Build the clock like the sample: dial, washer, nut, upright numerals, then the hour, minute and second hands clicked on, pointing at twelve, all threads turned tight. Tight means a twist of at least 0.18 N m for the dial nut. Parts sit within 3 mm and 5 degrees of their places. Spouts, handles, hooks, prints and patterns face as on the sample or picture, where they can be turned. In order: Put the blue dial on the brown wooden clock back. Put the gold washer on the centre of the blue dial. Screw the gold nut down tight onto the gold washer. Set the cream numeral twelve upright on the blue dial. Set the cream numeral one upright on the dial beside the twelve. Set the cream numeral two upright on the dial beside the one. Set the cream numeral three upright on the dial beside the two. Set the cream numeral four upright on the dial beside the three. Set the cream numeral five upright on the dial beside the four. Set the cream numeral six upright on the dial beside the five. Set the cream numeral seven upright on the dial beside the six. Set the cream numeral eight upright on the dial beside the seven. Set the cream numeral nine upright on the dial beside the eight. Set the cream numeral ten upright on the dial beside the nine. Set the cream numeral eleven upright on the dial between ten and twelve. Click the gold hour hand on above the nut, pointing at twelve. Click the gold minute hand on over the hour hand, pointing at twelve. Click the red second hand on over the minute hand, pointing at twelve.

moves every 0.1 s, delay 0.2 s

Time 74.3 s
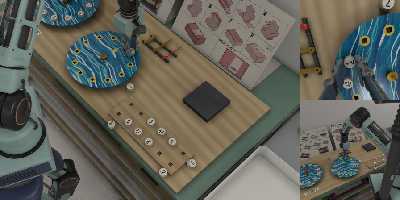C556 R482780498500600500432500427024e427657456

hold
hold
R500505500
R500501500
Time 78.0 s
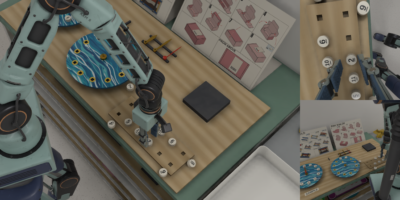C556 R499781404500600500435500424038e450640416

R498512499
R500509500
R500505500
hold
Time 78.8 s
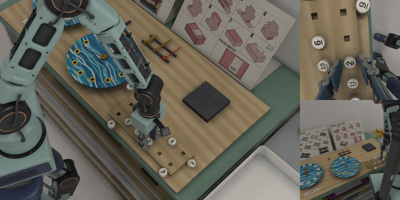C556 R498786404500600500435500424038e454642416

hold
hold
hold
R500499500
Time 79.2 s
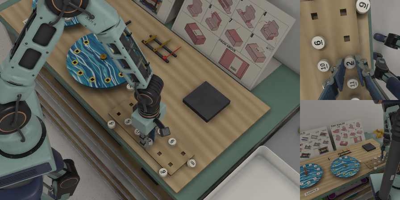C556 R498786404500600500435500424024e454642416

R500493500
R500486501
R498479507
R497474515
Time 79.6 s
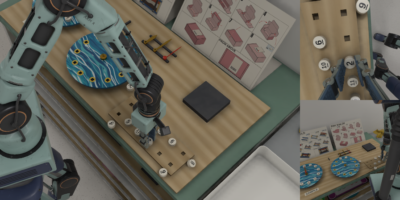C556 R498784404500600500435500424024e453641416

R494474529499500500500
R491475544
R489481552
R488487555
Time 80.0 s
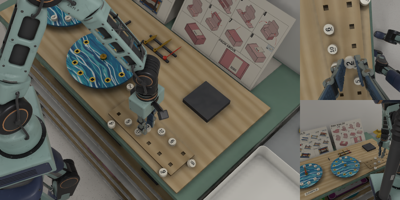C556 R496774413500600500435500424024e443636417

R488492554
R489494555
R488496556
R488498556
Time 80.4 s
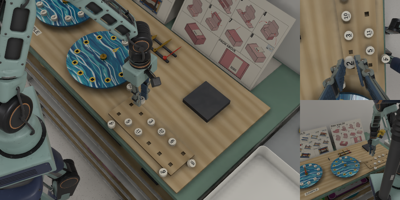C556 R491768437500600499435500424024e433635425

R488500555
R488503555
R489506555
R489509553e492518528
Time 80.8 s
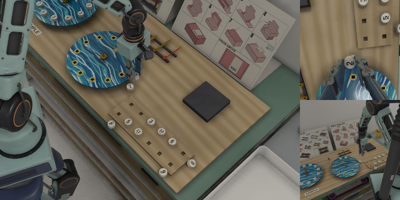C556 R486767461500600499435499424024e428638434

R491514542
R493517529
R497518514501501499500
R499515504
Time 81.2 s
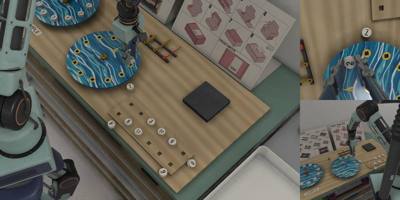C556 R482772482500600499435499424024e425646446

R500509500
hold
hold
hold
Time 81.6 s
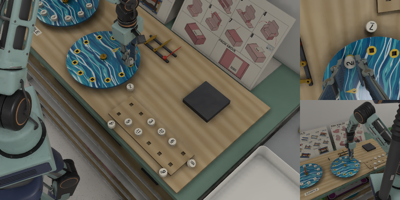C556 R482777484501600500435500424024e426649449

R500502500500499501500
R499505500
R500507499
R500507499
R500507500
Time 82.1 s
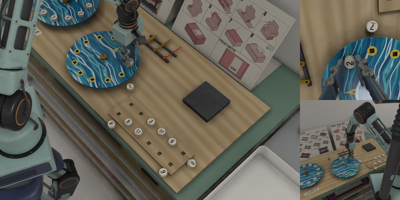C556 R481779484500600500435500424024e427650450

R500508500
R500510500
R500509500
hold
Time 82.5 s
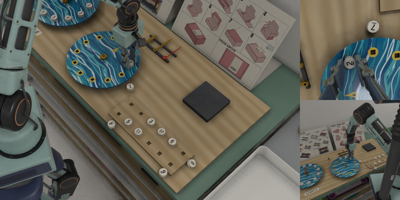C556 R482781484500600500435500424024e428651451

hold
R500504500
R500501500
R500500500
hold
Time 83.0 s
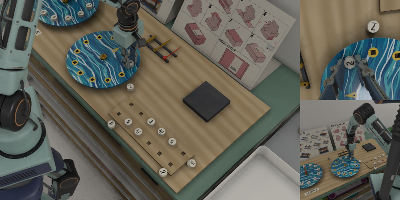C556 R482781484500600500435500424024e428651451

hold
R500500500500500500514
hold
hold
hold
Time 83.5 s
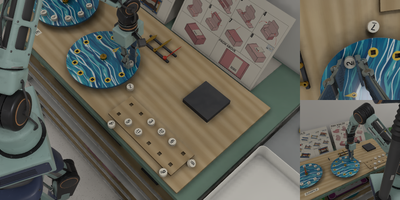C556 R482781484500600500435500424027e428651450

R500496500
R500488500
R502482495
R505478484
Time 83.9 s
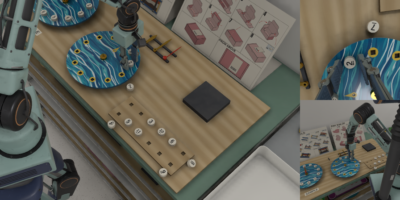C556 R482780484500600500435500424038e427651450

R510480469
R515483454
R519489445
R520494442
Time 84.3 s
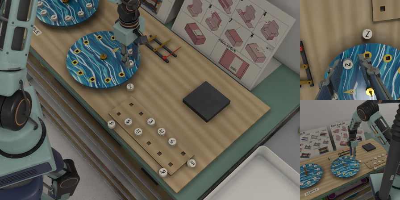C556 R484772477500600500435500424038e427645444

R519499442499499500500
R519502444
R519506442
R520511442500500501500
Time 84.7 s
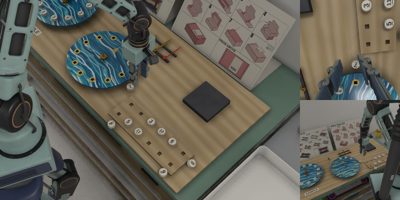C556 R491769453500600501436501423038e432638433

R516516452e523506491
R511521466
R506521480
R503517492
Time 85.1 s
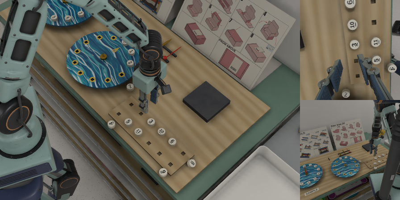C556 R499773429499600501436500423038e441639425

R500512498
hold
R500501501
hold
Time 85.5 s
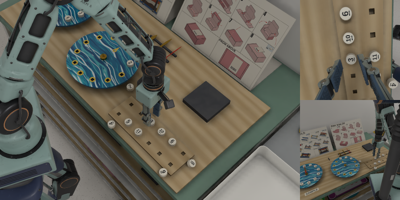C556 R501781424499600500436500423038e447642426

hold
R499505499
R498510498500500499500
R498512499
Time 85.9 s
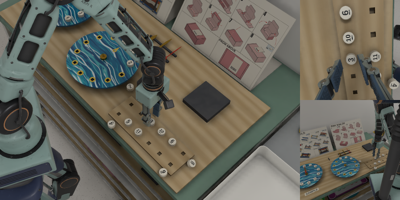C556 R501782424500600500436500423038e448642426

R499510500
hold
R500501500
hold
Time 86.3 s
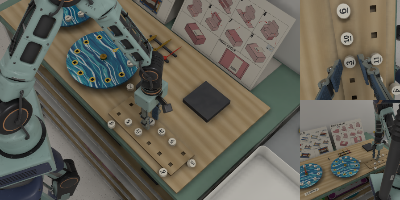C556 R500786423500600500436500423038e450644426

R500500500
R501500500500500500462
hold
R500500500
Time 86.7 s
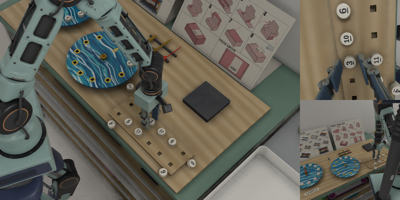C556 R500786423500600500436500423038e450644426

hold
hold
hold
R500499500
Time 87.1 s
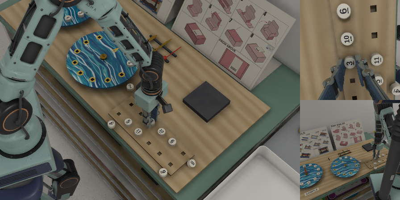C556 R500786423500600500436500423024e450644426

R500493500
R500486501
R497477505
R494473511
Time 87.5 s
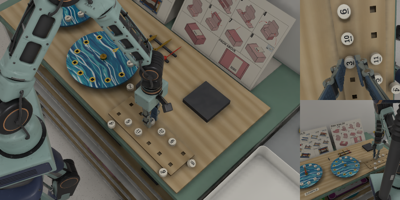C556 R500784423500600500436500423024e449644426

R487471524
R480473537
R475480546
R473487549
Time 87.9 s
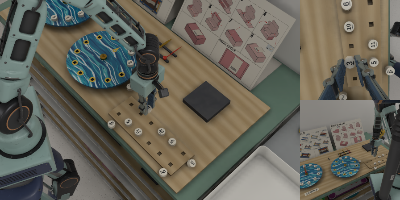C556 R496772431500600501436501423024e440638425

R473494549
R473498549500500500500
R473504550
R474509548
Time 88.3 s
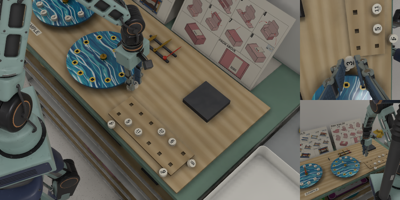C556 R485767452500600500436500423024e428635429

R480515537
R486519526
R493519513
R498516503
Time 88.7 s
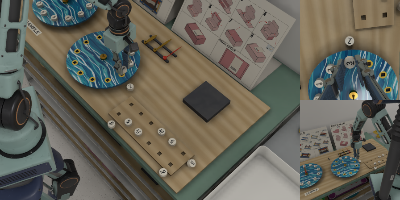C556 R475772471500600499436500423024e422639438

R500509499
hold
R500500500
hold
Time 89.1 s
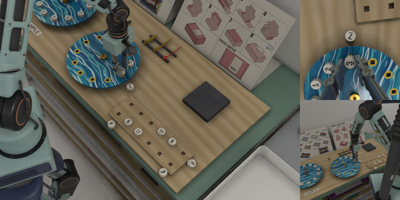C556 R474778473500600500436500423024e424643442

R500501500
R500503499
R499505499
R499506500
R500507500
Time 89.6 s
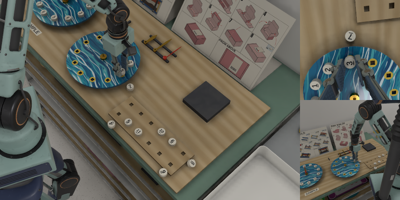C556 R474778472500600500436500423024e424643443

R500508500
R500509500
R500509499
R500509499
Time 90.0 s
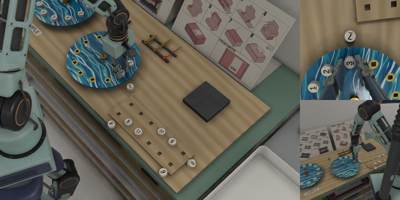C556 R474781473500600500436500423024e425644444

R500510499
R500509500
R500506500e498503504
R500502499
hold
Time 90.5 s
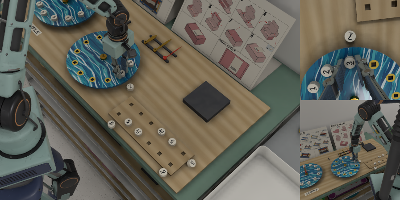C556 R474781473500600500436500423024e425645444

R500501499
hold
hold
R500501500500500500514
hold
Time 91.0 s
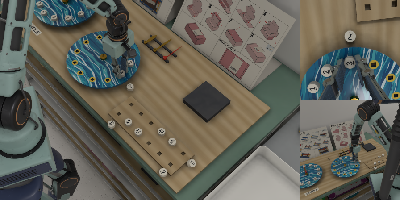C556 R474781473500600500436500423024e424644444

hold
R500500500
R500496500
R500489500
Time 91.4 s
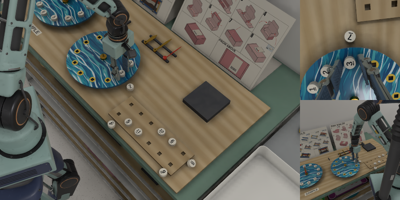C556 R474781473500600500436500423038e424645444

R499481494
R498477484
R497478469500501500500
R495483452
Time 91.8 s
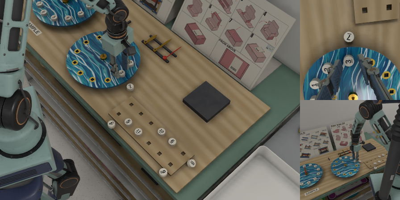C556 R473775471500600500436501423038e423642442

R493489441
R493496437499501500500
R493503439499502501500
R493510440
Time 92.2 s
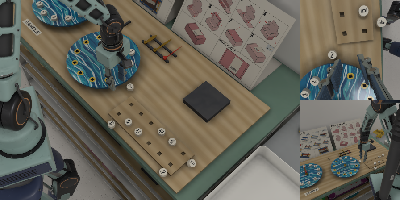C556 R471769449501600501435501424038e420632427

R494517447
R496523463
R497523480499501500500
R499519492
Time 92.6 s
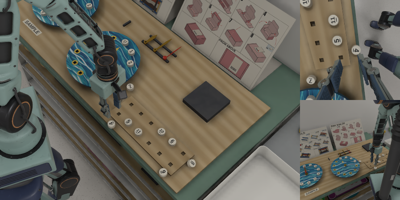C556 R467774425500600501434501425038e423629416

R500512498
hold
R500501501
hold
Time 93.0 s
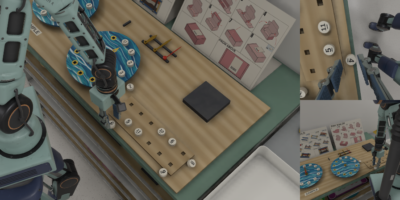C556 R467781422500600500433500425038e431632419

hold
R498506500
R496512500500499500500
R497514500
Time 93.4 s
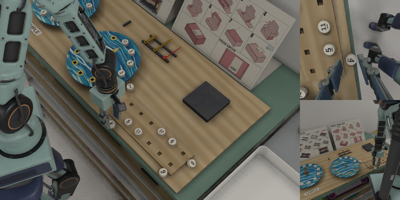C556 R467782422500600500433500425038e431632419

R499511500
R499506500
hold
R500501500
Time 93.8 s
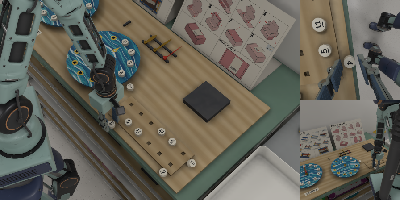C556 R466787422500600500434500425038e436634421

hold
R500501500500500501462
hold
hold
hold
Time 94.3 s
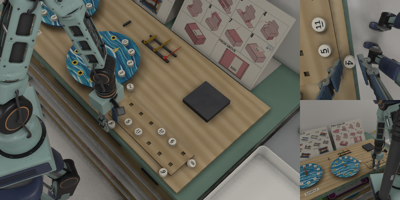C556 R466787422500600500434500425034e437634421

hold
hold
R500499500
R500494500
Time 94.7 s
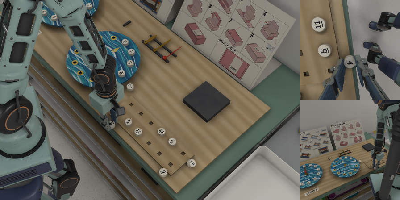C556 R466787422500600500434500425024e437635421

R501486501500499500500
R501479503500493500500
R502476507500485500500
R501477512500473500500
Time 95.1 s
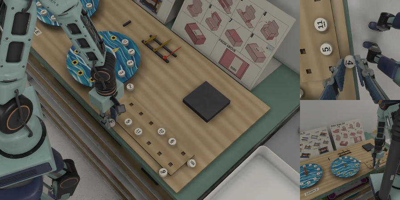C556 R466783422499600500435500424024e434633420

R500480517500461500500
R499484520500456500500e488495493
R498487521500456501500
R498489523500455501500
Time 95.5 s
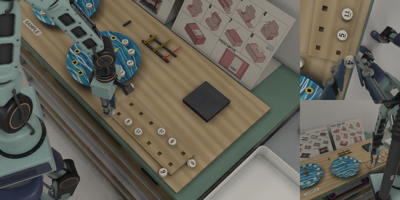C556 R466773428500600500476500403024e425628414

R498492522500456500500
R498494523500456500500
R498495524501456501500
R498496523501456501500
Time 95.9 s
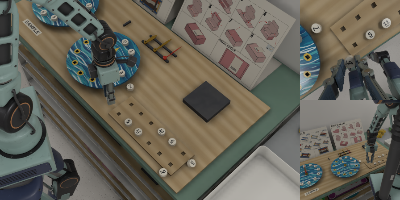C556 R465769438500600499543499410024e422627413

R498497523501455501500
R496499523500456501500
R497500524500455500500
R497501523501455500500
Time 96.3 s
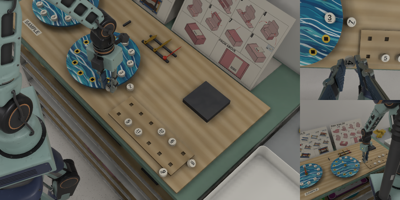C556 R464767448500600499590500456024e424628414

R497502521501455501500
R497504520501456501500e507505509
R497505520501456501500
R497507518501456500500
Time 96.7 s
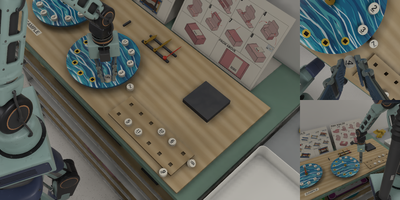C556 R463768458500600499598500522024e427630417

R498509516501456500500
R497512511501463500500
R498513507501473500500
R499514503501486500500
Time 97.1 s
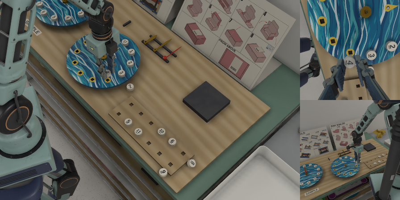C556 R462771465500600499564500577024e431632421

R499514501
R499509500500499500500
R500503500
hold
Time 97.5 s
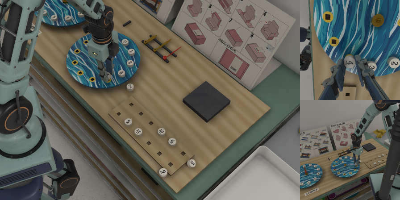C556 R462777466500600500549500587024e435635424

hold
R500502499
R500505498500500501500
R500506498
R501506499
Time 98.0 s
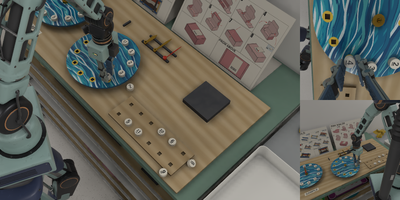C556 R462778466500600500549500587024e436636424

R500507500
R500509500
R500510499
R500508499
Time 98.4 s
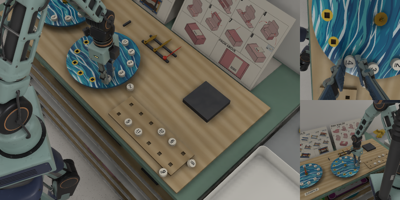C556 R462780466500600500549500587024e438637425

R500508499
hold
R500504499
R500501499
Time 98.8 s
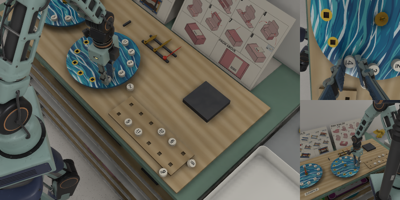C556 R462781466500600501549499587024e438637426

R500500499
hold
hold
R500500499499500500514
hold
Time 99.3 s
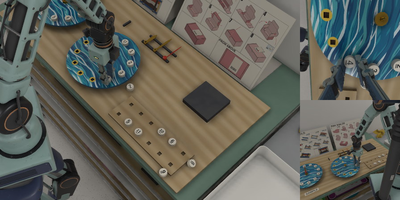C556 R462781466500600500549500587024e438637426

hold
hold
R500496501
R500488501
